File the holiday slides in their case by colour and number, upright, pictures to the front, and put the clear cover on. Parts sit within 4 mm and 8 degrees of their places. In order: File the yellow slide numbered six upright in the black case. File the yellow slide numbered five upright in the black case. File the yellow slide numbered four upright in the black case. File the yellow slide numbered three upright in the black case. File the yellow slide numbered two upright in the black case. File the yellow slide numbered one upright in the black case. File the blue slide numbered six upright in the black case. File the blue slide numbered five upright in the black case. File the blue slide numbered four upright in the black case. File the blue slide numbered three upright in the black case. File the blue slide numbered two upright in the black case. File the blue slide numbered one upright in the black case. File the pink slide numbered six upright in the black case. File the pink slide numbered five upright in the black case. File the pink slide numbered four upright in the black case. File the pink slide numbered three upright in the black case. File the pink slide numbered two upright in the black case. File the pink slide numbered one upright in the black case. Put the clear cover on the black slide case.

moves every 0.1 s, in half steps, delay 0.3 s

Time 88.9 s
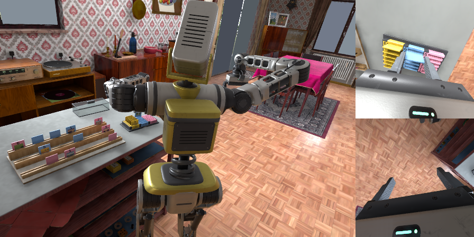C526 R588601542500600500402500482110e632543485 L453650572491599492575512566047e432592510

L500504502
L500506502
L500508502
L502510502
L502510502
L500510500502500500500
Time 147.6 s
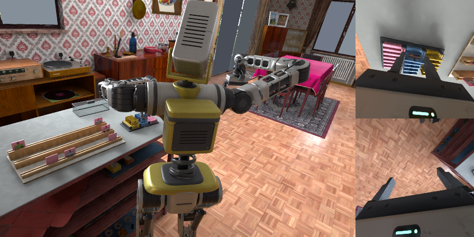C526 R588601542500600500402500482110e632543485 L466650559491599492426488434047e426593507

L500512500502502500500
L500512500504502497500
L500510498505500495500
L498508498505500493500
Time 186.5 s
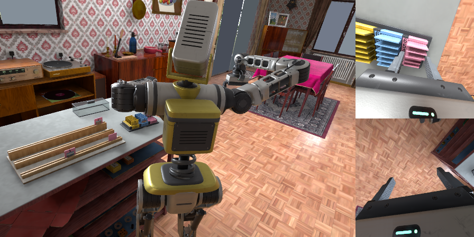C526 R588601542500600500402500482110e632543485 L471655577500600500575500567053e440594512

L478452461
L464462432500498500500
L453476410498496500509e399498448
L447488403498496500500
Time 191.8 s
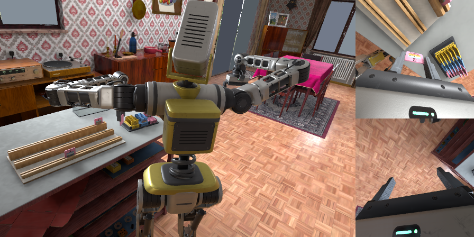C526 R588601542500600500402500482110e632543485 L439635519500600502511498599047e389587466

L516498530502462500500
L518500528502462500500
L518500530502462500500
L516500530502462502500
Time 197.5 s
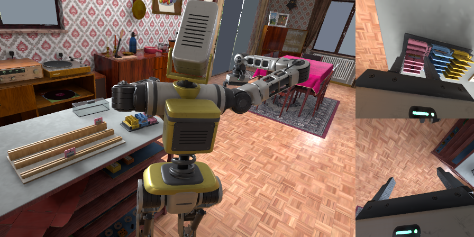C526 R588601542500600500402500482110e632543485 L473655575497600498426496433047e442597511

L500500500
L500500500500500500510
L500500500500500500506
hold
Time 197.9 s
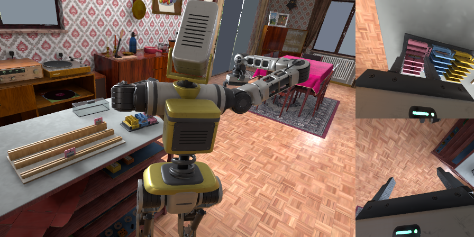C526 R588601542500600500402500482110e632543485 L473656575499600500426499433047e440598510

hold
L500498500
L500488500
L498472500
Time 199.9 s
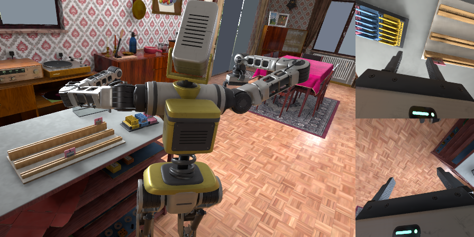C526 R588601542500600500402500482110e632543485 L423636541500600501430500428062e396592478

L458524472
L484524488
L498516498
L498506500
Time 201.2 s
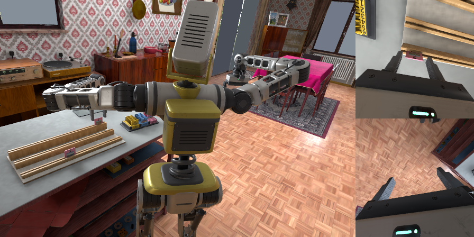C526 R588602542500600500402500482110e632543485 L405646530500600499432499427062e388589460

hold
L500500500500500500482
hold
hold
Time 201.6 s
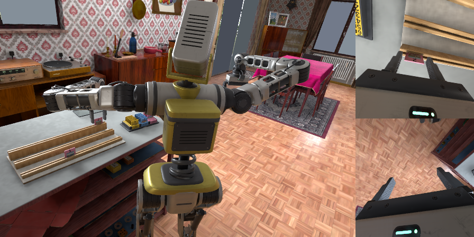C526 R588601542500600500402500482110e632543485 L405649530500600500432499427062e388590460

hold
hold
L500500500500500500495
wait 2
L500484500
L502468500
L507450505
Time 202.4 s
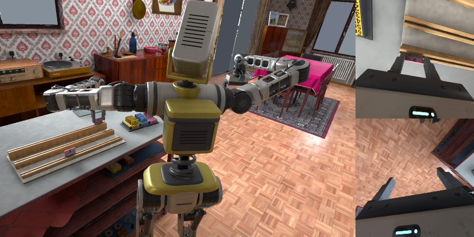C526 R588601542500600500402500482110e632543485 L405649530500600500432499427047e388590460

L520444513
L549452529498502500500
L573468544
L586482552496502503500
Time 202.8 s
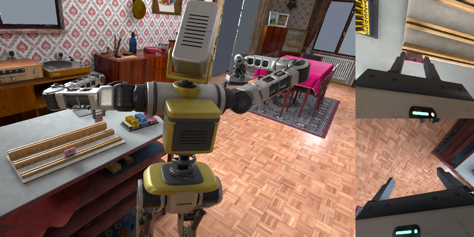C526 R588601542500600500402500482110e632543485 L405643530500600500432500426047e388589461

L589492554497504505500
L591498556497504505500
L589498556498504502500e556502583
L589500554498504502500e560498576
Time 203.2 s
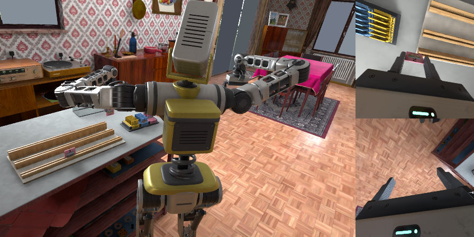C526 R588601542500600500402500482110e632543485 L419635539499600498431498427047e393590474

L589500554498504502500e567498573
L591500554497504505500
L591500556497504505500
L591504554498504502500
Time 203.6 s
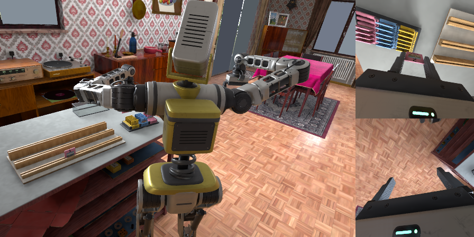C526 R588601542500600500402500482110e632543485 L441635552496600495429494430047e405592491

L589508554498504502500
L584518552498504502500
L578528547500504502500
L553540533500502502500
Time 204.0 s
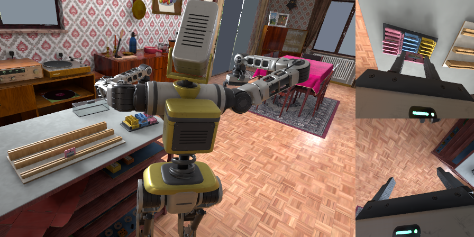C526 R588601542500600500402500482110e632543485 L458635562493600493427490432047e424591506

L529544518
L511540508
L503534504
L500528500
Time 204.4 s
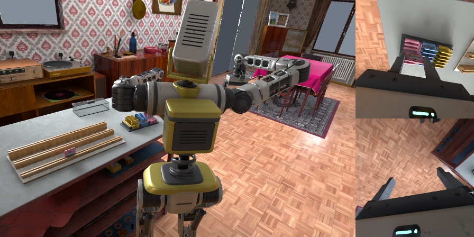C526 R588601542500600500402500482110e632543485 L475642572491599491426487434047e443590513

L500522498
L500512500
hold
L500500500
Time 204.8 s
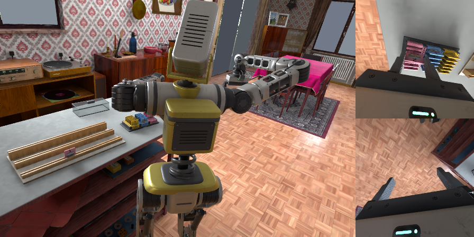C526 R588601542500600500402500482110e632543485 L476649572491599492426488434047e447593513

L500500500
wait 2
L500500500
L500504500500502500500
L498510500
L500512500
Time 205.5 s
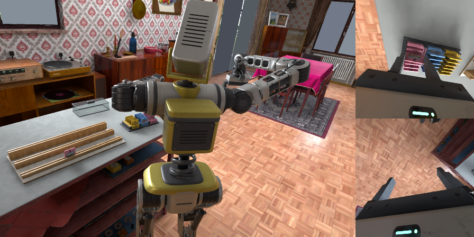C526 R588601542500600500402500482110e632543485 L476650572491599492426488434047e447594513

L502510502
L502510502
L500510500502500500500
L500510500503500495500
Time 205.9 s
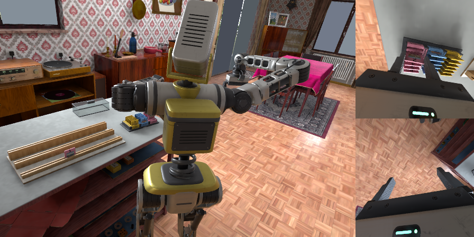C526 R588601542500600500402500482110e632543485 L476652572491599492426488434047e447594513

L498510500505500493500
L498510498507500493500e471508492
L498510498507500493500e468506490
L498510498507500491500
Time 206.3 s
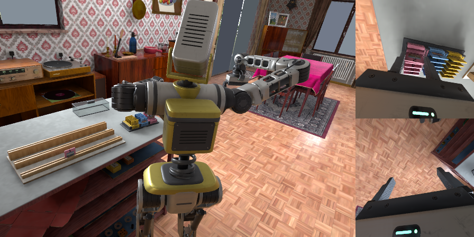C526 R587601542500600500402500482110e632543485 L475654572493600493426490434047e447595512

L498510498507500493500
L500508498505500495500
L500504500
hold
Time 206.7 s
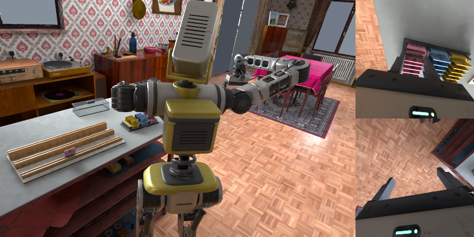C526 R588601542500600500402500482110e632543485 L475656572499600499425498434047e441597511

hold
hold
L500500500500500500510
L500500500500500500506
hold
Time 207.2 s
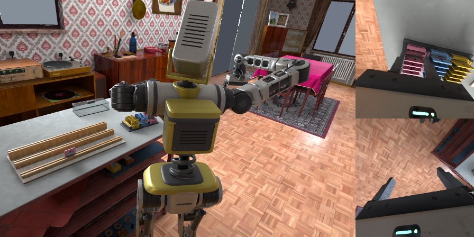C526 R588601542500600500402500482110e632543485 L475656572500600500425500434047e439599510

L500490500
L500476500
L493458495
L486446486
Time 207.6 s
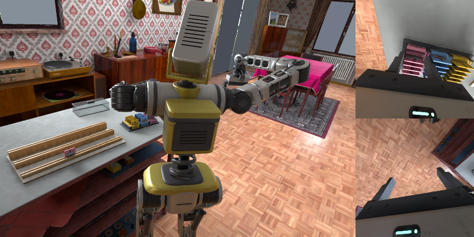C526 R588601542500600500402500482110e632543485 L475656572500600500425500434053e439599510

L467448464
L445460439
L429476425498498500500
L426488420
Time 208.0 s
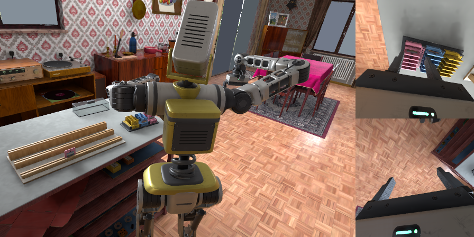C526 R588601542500600500402500482110e632543485 L473647570500600501425500434053e435596509

L425494418498498500500e413502432
L425500418500496500509e416496425
L425502418
L425502418498498498500
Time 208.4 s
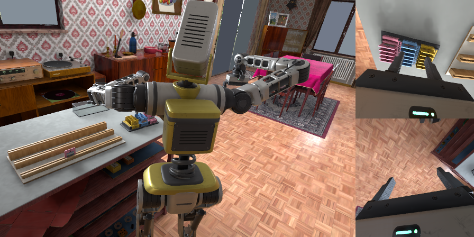C526 R587601542500600500402500482110e632543485 L460642556500600500426500433053e417597499

L426500420498498500500
L426500420498498500500
L426500420498498500500
L426500420498498500500
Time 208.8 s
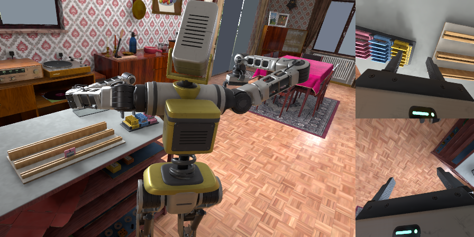C526 R588601542500600500402500482110e632543485 L442642537500600501427501431062e400596482

L428500420500496500500
L428500420
L426500420498498500500
L425500418498498500500
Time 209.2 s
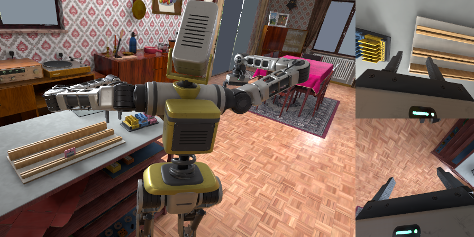C526 R588601542500600500402500482110e632543485 L426642520500600500428500430062e389591461

L429500417
L433500415500498500500
L440500410500496500500
L446498405e535428410
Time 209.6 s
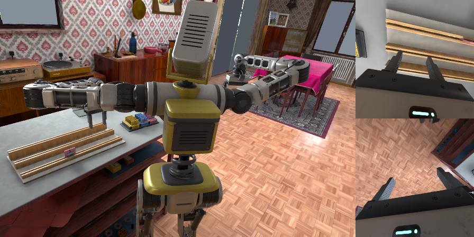C526 R588601542500600500402500482110e632543485 L410642502500600500430500429062e384578438

L459498401498498500500
L473500397
L484510403500498500500
L490522417
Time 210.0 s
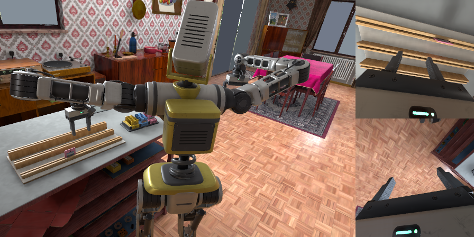C526 R588601542500600500402500482110e632543485 L397641482500600501431500428062e389561418

L494530446
L497528476
L499520496
hold
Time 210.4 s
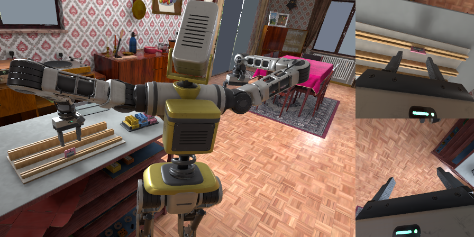C526 R588601542500600500402500482110e632543485 L394644465500600501432501427062e400550404

hold
L498514500498498500500
L498528500
L498534500498498500500
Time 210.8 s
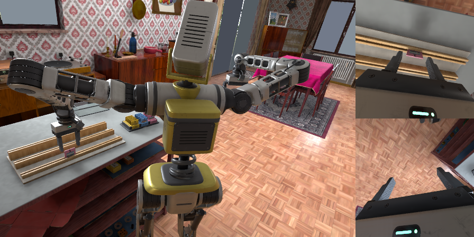C526 R588601542500600500402500482110e632543485 L394648462500600501432500427062e399549404

L500528500
L500516500
L500506500
hold
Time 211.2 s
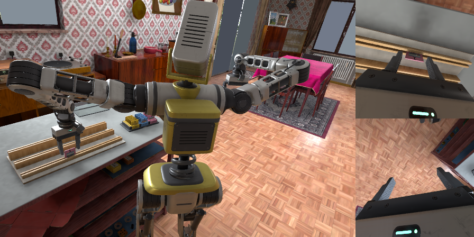C526 R587601542500600500402500482110e632543485 L394654462500600499433499426062e397551407

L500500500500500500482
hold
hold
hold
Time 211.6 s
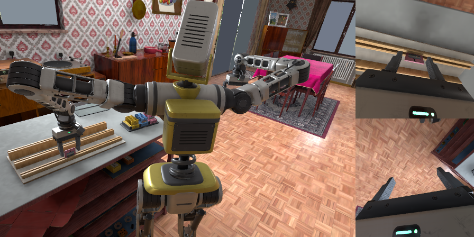C526 R588601542500600500402500482110e632543485 L394655462500600499433499426062e396552408

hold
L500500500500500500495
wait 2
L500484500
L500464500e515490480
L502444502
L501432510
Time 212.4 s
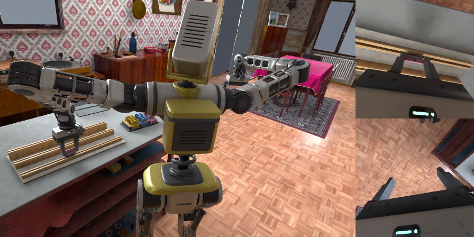C526 R588601542500600500402500482110e632543485 L394655462500600499433499426047e396552408

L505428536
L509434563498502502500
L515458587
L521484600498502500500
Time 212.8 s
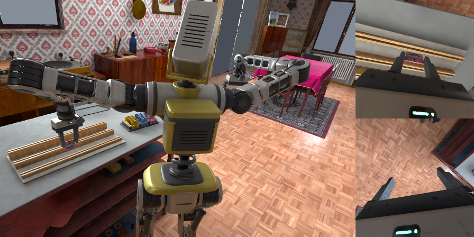C526 R588601542500600500402500482110e632543485 L394642464499600499433499426048e400549403

L533498602498502500500
L545500599498504502500
L556500593
L564502590498502502500
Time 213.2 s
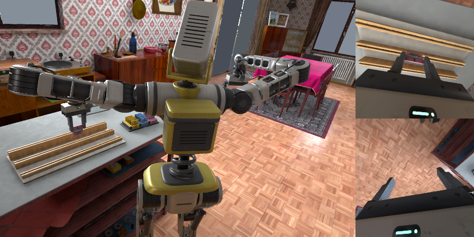C526 R588601542500600500402500482110e632543485 L398634482499600498431497427047e393556413

L569502585498502502500
L574500580498502502500e505580617
L576500578500504502500
L576500580500504502500
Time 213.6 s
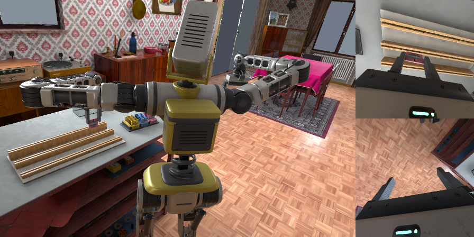C526 R588601542500600500402500482110e632543485 L408634500497600496430495428047e385575434

L578502578498502502500
L578500578498502502500e544520611
L578500578498504502500e541486601
L576500578e546474596
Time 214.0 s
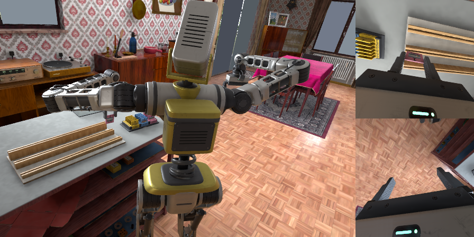C526 R588601542500600500402500482110e632543485 L427634519495600495429493430047e388590460

L576500576500504500500e558482593
L578500576500504502500e565482588
L578500578498502502500e573478582
L576500578498502502500e580482575
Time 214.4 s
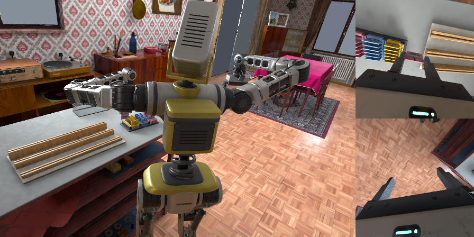C526 R588602542500600500402500482110e632543485 L443635536493600493428491431047e398590483

L576504578
L576508576500504500500
L573516574
L569528569500502502500
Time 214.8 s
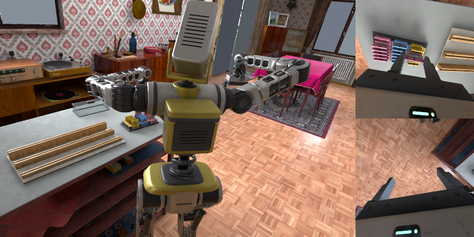C526 R588601542500600500402500482110e632543485 L460635552491599492427488433047e415586501

L550540551
L529546532
L510544513
L503536504
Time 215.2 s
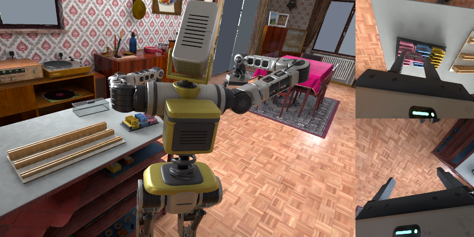C526 R588601542500600500402500482110e632543485 L475639567490599491426487434047e436586512

L500530500
L500524500
L500514500
hold
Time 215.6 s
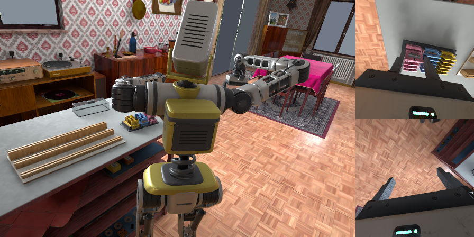C526 R587601542500600500402500482110e632543485 L478646570490599492426487434047e444589514

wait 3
L500502500
L500504500
L502508502
L504510501502500498500
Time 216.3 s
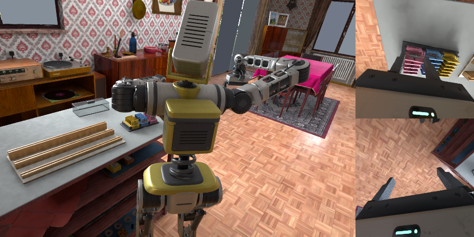C526 R588601542500600500402500482110e632543485 L478650570490599492426487434047e445591513

L502512500
L500510500504500497500
L498510500505500495500
L498510498507500493500
